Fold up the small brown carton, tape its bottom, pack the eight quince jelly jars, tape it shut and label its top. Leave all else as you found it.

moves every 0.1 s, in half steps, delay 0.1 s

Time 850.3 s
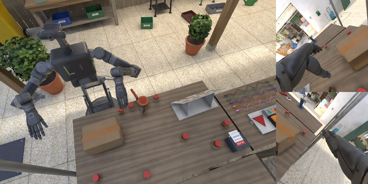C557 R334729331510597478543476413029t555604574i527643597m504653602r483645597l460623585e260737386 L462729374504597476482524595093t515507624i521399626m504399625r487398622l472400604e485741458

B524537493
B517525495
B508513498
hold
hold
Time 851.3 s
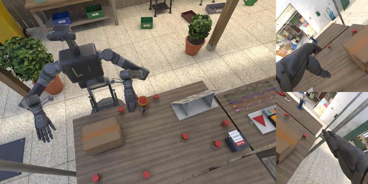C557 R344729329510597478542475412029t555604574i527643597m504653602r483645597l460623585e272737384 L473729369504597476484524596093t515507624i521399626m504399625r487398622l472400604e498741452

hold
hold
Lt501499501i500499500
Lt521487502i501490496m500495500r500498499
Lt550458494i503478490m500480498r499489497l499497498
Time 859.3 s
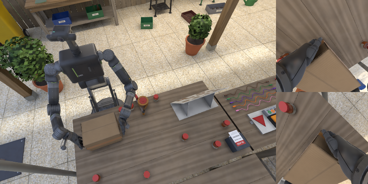C557 R386782326589542516466586462028t555604574i526643597m505653603r482645597l460623585e305765388 L437782343419543461450414511029t555396574i526357598m505347603r483356598l460377585e472765440

R480516563407502469500 L478516563404500470500r500499499
R483516562405502468500 L477514562404500470500
R492512558416500471500 L473512551417500476500
R503512548433500478500 L470510538433500479500
R519508531460500486500 L466506514460500488500
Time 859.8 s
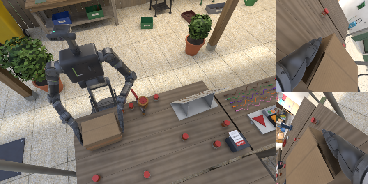C557 R384785340597522492483544412029t555604574i526644597m505653602r482645598l460623585e289778423 L431785356426522436434456561029t555396574i526357597m504347602r483355597l460377585e465778477

R529504517 L466504496483498496500e462518513
R526500504497502497500 L476502488e477510492
Rr500501499 L489502493e491504496
R510500502 L492502498e497502497
Rr500499500 Le499502496
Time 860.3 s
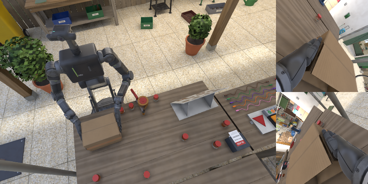C557 R387785342597519488482537409030t555604574i527645596m505655600r482647595l460624584e293781428 L427785355428519434432463563030t556395573i527356596m504346601r483355597l460377585e460780479

Rr500499501
Ri500498501m499498503r500499500 Lt500501502
R508490500507496498500t500499501m499497503r500497503l500498502 L495492495503502503500i500502502
R509468498512496501500i500498502 L496470493509502504500m500501501
R511450490522498503500t501499501i501499501m500498502 L497452487521502507500t501502502
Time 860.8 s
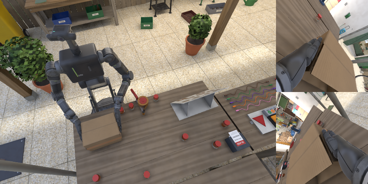C557 R387783342597520489482539410030t554604575i526644595m504655600r482646595l460623584e293781427 L427783355428519434432460562030t556396574i527356596m504346601r483355597l460377585e460780478

R514444483537498509500t501500500i501500501m500497504l501498502e519486424 L499446479536504513500m500502501
R516450477549498512500i501498502r501497503 L501452471549504518500t500501502i500502502
R517456471556496516500m500496504r501497504l501498503 L504460466555504520500m499502502
R518464467558496516500t501499500i500498502r501498503 L503468464559504519500i500502503m499502503
R521470466560496517500m501496504 L505476464559504519500
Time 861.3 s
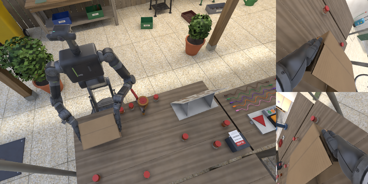C557 R389773336594534499475568431030t556604574i527643596m504654601r482646596l460623585e301776405 L429773349424533444439432541030t556396575i527356596m504346601r483355597l460377585e466775456

R520480468558496516500t499500500r501496504 L503484464559504521500t501501501
R521490466558496516500t499501500i500498502m501496505 L503494462559504521500
R521500466558496514500i500498503r501496504l501498502 L504502460559504521500
R521508464558498514500r501496505 L504512460559504521500
R521518464558498514500r501497504l501498502 L503520462557504520500
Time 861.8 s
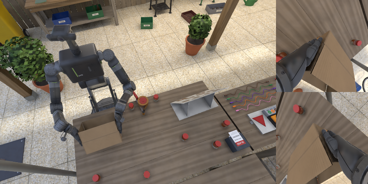C557 R391774327588544519463588470029t555604574i527643597m504654602r482645597l460623585e315763383 L433774340418544463452412502030t557396574i527356597m504346602r483355597l460377585e466763430

R523526464558498514500t501500500r501496505 L501528461554504522500t500501501i499502502
R522532470554498513500l501498502e565420438 L500534465552502521500e484424416
R520536476545498511500e553418445 L499540471545502517500t499501501e488420425
R517538481535500507500t501500500i499498502r502496505e550420455 L497540479535502515500e483424436
R513538489524502504500t499500500e547442475 L495540488522502512500e477446453
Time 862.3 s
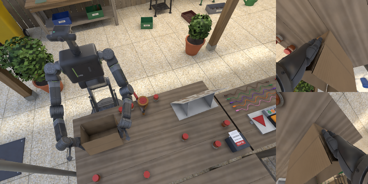C557 R394784319581544538451587506030t557604574i527643597m504654602r482645597l461622586e329745370 L435784332412544482464413466030t556396574i527356596m504346601r483355597l460377585e462746412

R509536498515502499500t499500500e538468489 L491536494513500507500t498500502e477470470
R509526504t497501500m502496504r501496504e523490497 L490524500i500503503e481488483
Rt499501500r501496504l500499501 Lt497500502m501502503
Lt499501502
Rt502499500r500497503l500500501 Lt498500502
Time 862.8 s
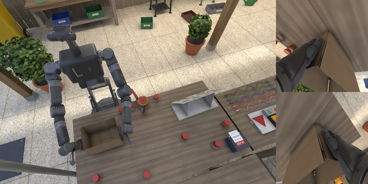C557 R394789318580544541448585511029t556604574i526643597m504653602r483644598l461622586e334740368 L435789332411544484465415461030t556396574i527357597m504346602r483355597l460377585e459742408

Rt501500500i501499501 Lm501502502
R498496501t499500500m502497503l499500501 L499492504t498500501i500502503m501503503
R477492494499502494500t499500500i501500501 L520490511t499500501m501502502
R462478495494502492500t501500500l499501499 L530476520491502502500
R462456503483502492500t499501500i500501499m500501500r500501500 L529456526482500498500t501500499i499500500m501500499
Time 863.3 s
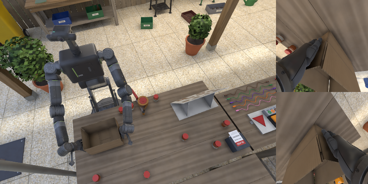C557 R391788317581543539450586510028t557603574i527643598m506650605r483642601l460622587e330742368 L439788333411543484465414462028t555397576i527359599m505348604r483355597l460377585e462743410

R470438515476500490500i500502498m499503497r500503497 L515438530473500493500t501500499i500498498m500498498
R476422523468500488500t501500500l500502498 L506422532467500490500
R477408527460500486500r500500499 L503408538460500488500t500500499i500499498
R478396532455500483500r500499500 L499394539454502487500
R477388534451500482500r499503496 L498388541452502486500
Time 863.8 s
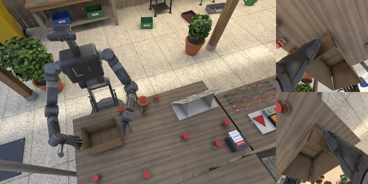C557 R385769322586544526459590484030t557603574i527645596m505653602r483641602l460624585e311752374 L441769340415544471457410489030t555396574i526357597m505346602r483355597l460377585e474752426

R477390534452500484500t498501500 L497392538452502486500
R480402530458498486500 L497404536458500488500e534500539
R486422525466498488500e460498511 L497422528466500489500e528496529
R489442518474498489500t501499500 L499440522473502491500
R493462513483500494500 L499462514483502496500
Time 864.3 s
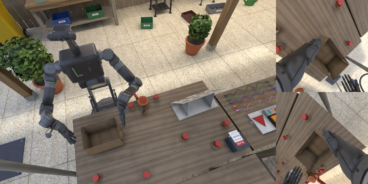C557 R380747328591541512469583455030t556604574i527645596m505653602r482642601l460624585e300753378 L441747347420541456447417518030t555396574i526357597m505346602r483355597l460377585e482752435

R495478505t499500500 L500480508
R499492504t499500500
hold
hold
hold
hold
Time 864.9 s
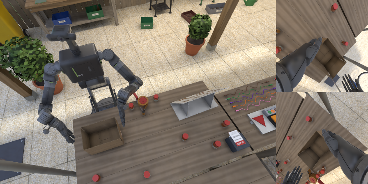C557 R380745328591540510470582452030t555604574i527645596m505653602r482642601l460624585e299753379 L441745348420540455447418521030t555396574i526357597m505346602r483355597l460377585e482752436

R489486502490490506500 L507486506497508489500
R482472500482482514500 L518472513493518478500
R469456499470472523500 L529456517488528464500
R463448499462466528500 L534448523486536455500
R459440500457460533500e463432474 L539440524486540449500
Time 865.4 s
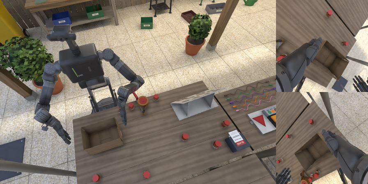C557 R375739328582554517469567433030t555604574i527645596m505653602r482642601l460624585e295746375 L446738351423554466436433537030t555396574i526357597m505346602r483355597l460377585e487745435

R456438502457458535500e454422476 L539438526484544447500
R454442503454456536500e457428483 L541442526483546444500e548426516
R456452504457456535500e465448493 L538454528485544445500e545430526
R458462504455456534500 L540462530485544445500
R458472504454456536500 L538472530483544444500
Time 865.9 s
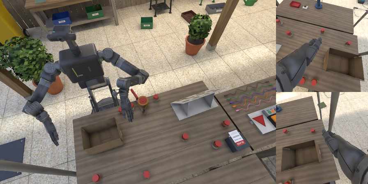C557 R363727328555582516485528405030t555604574i527645596m505653602r482642601l460624585e285731372 L457727358446582482433472569030t555396574i526357597m505346602r483355597l460377585e497729438

R457486506454456536500 L538484530483544444500
R455494506454456536500 L538494530483544444500
R455502506455456534500 L537504532485546445500
R457508506457458535500 L536508531484544447500
R463510507459462531500e452502538 L532508528485540451500e516502560
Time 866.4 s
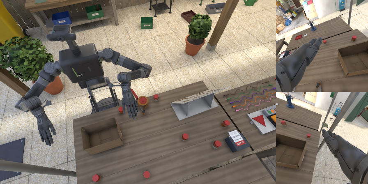C557 R351727328524597496519491402030t555604574i527645596m505653602r482642601l460624585e273727378 L468727365483597482460509591030t555396574i526357597m505346602r483355597l460377585e504725451

R468508506464466528500e456502539 L529508526488534458500e515502557
R474506506474474520500e463500532 L522508520491526469500
R481504503482482514500r500499500 L515504514493518478500
R489502503490490508500r500503496 L506502508495510486500
R496500501
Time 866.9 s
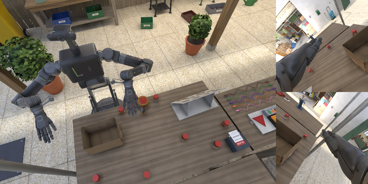C557 R345729328511597478542476412030t555604574i527645596m505653602r483640603l460624585e265727385 L473728369504597476484524596030t555396574i526357597m505346602r483355597l460377585e506725462

L500500500
hold
hold
hold
hold
B500501495
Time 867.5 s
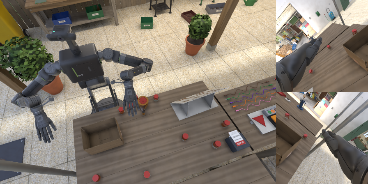C557 R345729328510597478542476412030t555604574i527645596m505653602r483642601l460624585e265727385 L474729369504597476484524596030t555396574i526357597m505346602r483355597l460377585e506725462

B500503487
B501506477
L501498502 B501508467
B501510458
B501512449
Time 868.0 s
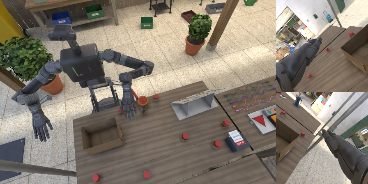C557 R336729332508597477533476409030t555604574i527645596m505653602r483642601l460624585e262727396 L468729361502597476493524597030t555396574i526357597m505346602r483355597l460377585e509725450

B501514442
B502516434
B502517429
B503518424
B502518421
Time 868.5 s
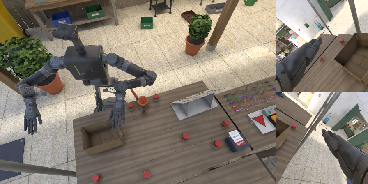C557 R315729346503597476511476404030t555604574i527645596m505653602r483642601l460624585e258727425 L450729343496597476516524596030t555396574i526357597m505346602r483355597l460377585e511725420

B503520415
B503520415
B503521414
Rr500499500 B503520414
Rr500503496 B503520415
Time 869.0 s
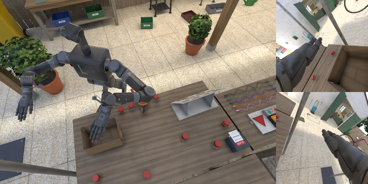C557 R294729369496597476482476405030t555604574i527645596m505653602r483641602l460624585e263727462 L422729326489597478544524587030t555396574i526357597m505346602r483355597l460377585e503725382

B503519418
B502518424
B502517428
B502515435
B501514440
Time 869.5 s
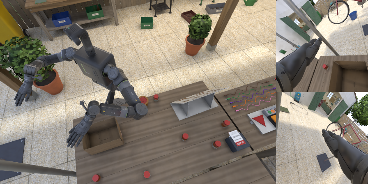C557 R282729395489597478457476413030t555604574i527645596m505653602r483642601l460624585e277727493 L393729319484597482565524572030t555396574i526357597m505346602r483355597l460377585e486725351

B501512449
B501510457
B501508467
B500506476
B500504485
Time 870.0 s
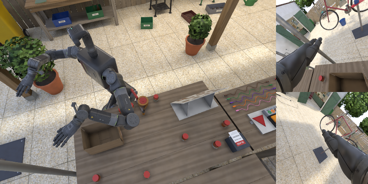C557 R278729410486597480445476420030t555604574i527645596m505653602r483642601l460624585e288727507 L377729319481597484575524561030t555396574i526357597m505346602r483355597l460377585e474725337

hold
hold
hold
hold
hold
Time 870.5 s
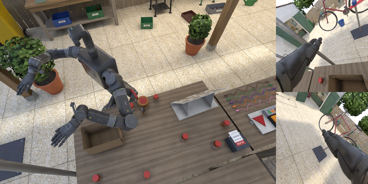C557 R278729411486597480444476421030t555604574i527645596m505653602r483642601l460624585e289727508 L376729319481597485576524561030t555396574i526357597m505346602r483355597l460377585e474725336

hold
Lt506503502i500502503m500501501
Lt521524515i500508509m500508507r500513511l500501501
Lt519553533i498523520m501524517r502557524l504530518
Lt492579545i498531523m502538520r506594499l513569509
Rr500499500 Lt447589535m501536514r507585457l517577478
Rr499503496 Lt447565517i499514507m501523506r504545451l511549460
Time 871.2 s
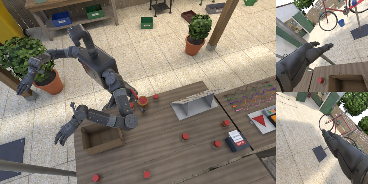C557 R278729411486597480444476421030t555604574i527645596m505653602r483642601l460624585e289727508 L376729319481597485576524561065t568461615i525382619m506379622r488436612l471430602e474725336

Lt461535501i499508503l507515467
Lt485514497r501501493l504501486
Lt492506498r500500495l502500495
Rr500503496 L507510487502500499500l501500498
L515526471505498495500
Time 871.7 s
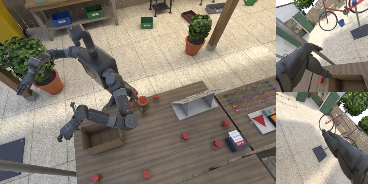C557 R278729411486597480444476421030t555604574i527645596m505653602r482642601l460624585e289727508 L376729319481597485576524561096t517512623i523399626m507394625r490460568l479461561e474725336

L528548445509496490500t499500500l500500499
L536562429511496488500
L544576414514494485500
L547580411514494485500
L548584407514494485500
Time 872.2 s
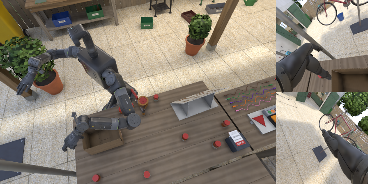C557 R278729411486597480444476421030t555604574i527645596m505653602r483642601l460624585e289727508 L384743303491599494575511565096t515512623i523399626m507394625r490460566l479461560e479726338

L548584407514494485500
L548584407514494483500
L548584407513494482500
L548582407513494482500
L546584406513492482500
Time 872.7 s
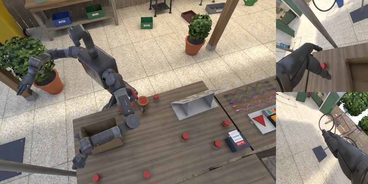C557 R278729411486597480444476421030t555604574i527645596m505653602r483642601l460624585e289727508 L397765280505600506572492569096t515512623i523399626m507394625r490460566l479461560e473730337

L541576415512494484500
L537568425512494486500
L528550443509496490500
L521536458504496493500
L512518474501498496500
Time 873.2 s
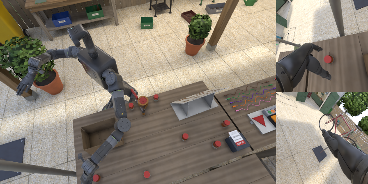C557 R278729411486597480444476421030t555604574i527645596m505653602r483642601l460624585e289727508 L406782262515597518567477570096t515512623i523399626m507394625r490460566l479461560e458732334

hold
hold
hold
L501498502
L500502502t500496501i501501500m500504500
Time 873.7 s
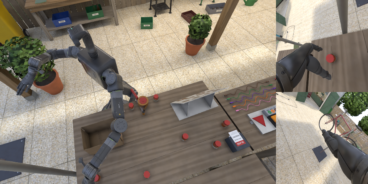C557 R278729411486597480444476421030t555604574i527645596m505653602r483642601l460624585e289727508 L407784259516597518567476570096t515512623i523399626m507394625r490460566l479461560e456731333

L498516501t500491502i501507500m500509500
L494534501t500489501i500508499m500512500
L489554502t500487500m500512500
L489562502t500490500i500506499m500510500
L493564502t500495500i500502500m500503500r500499499
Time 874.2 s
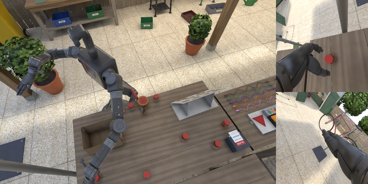C557 R278729411486597480444476421030t555604574i527645596m505653602r483642601l460624585e289727508 L406792259516597518567476570074t515498625i523408625m507408625r490460566l479461560e452735334

L500556502t500499500
L501544502t500496500i500502500m500502500
L502528500t500486499i500508500m500508499r500500498l500499498
L500512502t500501500i500501500m500501500r500501500l501500499
Lt500503500i500501500m500501500r500500501l500500501
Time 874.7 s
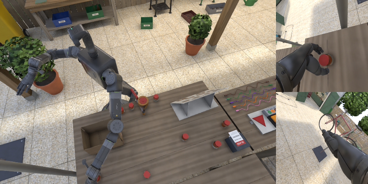C557 R278729411486597480444476421030t555604574i527645596m505653602r483642601l460624585e289727508 L405804259516597518567476570057t515487624i524415625m507415625r490460565l478461558e448738335

Li500498500m500498500
Lt500502500l500500501
Lt500499500i500501500m500501500
Lt500494500i500507500m500507500
Lt500489500i500512500m500512500
Lt500489500i500512500m500512500
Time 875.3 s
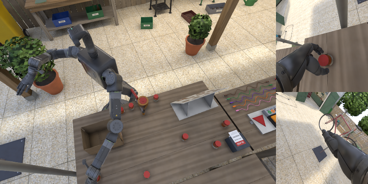C557 R278729411486597480444476421030t555604574i527645596m505653602r483642601l460624585e289727508 L405804259516597518567476570057t515490625i524418625m507418625r490460566l478461560e448738335

Lt500490500i500511500m500511500
Lt500496500i500505500m500505500
Lt500497499i500502499m500501499
L501498502t501488497i499505498m499504498r500500497l501500498
Lt501480496i499508498m499507497
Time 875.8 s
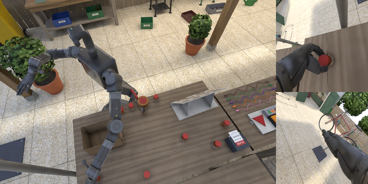C557 R278729411486597480444476421030t555604574i527645596m505653602r483642601l460624585e289727508 L405804259516597518567476570042t515483625i524427625m507426625r490460566l478461560e448738335

Li499509498m500509497r500500497l501500497
Lt501480496i499511498m500510497r500500497l501500497
Lr500500497
Lr500500497l500500498
Lr500500497l500500498
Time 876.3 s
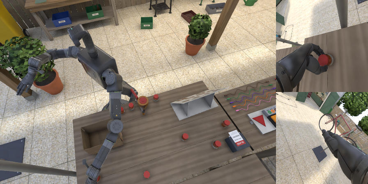C557 R278729411486597480444476421030t555604574i527645596m505653602r483642601l460624585e289727508 L405804259516597518567476570039t515481624i524427625m506427625r490460561l479461555e448738335

L500488502
Rr500499500 L500464500r500499497l500499498
Rr500503496 L500432502
L495398511498500501500e547470491
L489380526495502503500t502481496m500511497r500499499l500499499
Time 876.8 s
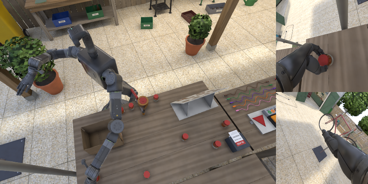C557 R278729411486597480444476421030t555604574i527645596m505653602r483641603l460624585e289727508 L405796259516597518567476571039t515481624i524427625m506427625r490459557l479460552e453735334

L480374549492504508500
L470384571491504512500
L460392589488506516500r499499499l500499499
L455402600486506517500
L452406604486506517500
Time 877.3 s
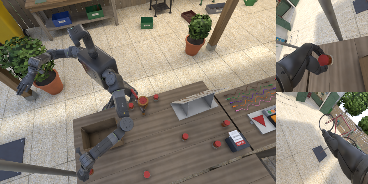C557 R278729411486597480444476421030t555604574i527645596m505653602r483642601l460624585e289727508 L398768273508599508571488570039t515481624i524428625m507427625r490458556l478458551e471730336

L452408604486506517500
L450406605485508519500
L451408605485508519500
L452408604485506519500
L453410600486506517500e494484492
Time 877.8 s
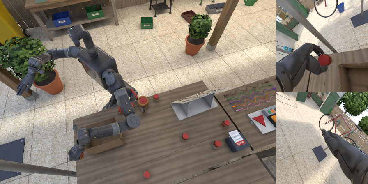C557 R278729411486597480444476421030t555604574i527645596m505653602r483642601l460624585e288727508 L386746298494600495575508566039t515481624i524428625m507427625r490458556l478458551e478726338

L458422588488506516500e484490490
L465434574490506514500t503480496r500499500
L474450555493504511500
L482464539494502507500
L491480520497502503500
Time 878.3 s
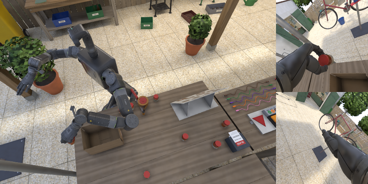C557 R278729411486597480444476421030t555604574i527645596m505653602r483642601l460624585e288727508 L377730316482597485575523562039t516482624i524428625m507427625r490457556l478458551e473725336

hold
hold
hold
Rr500499500
Rr499503496 B500499502
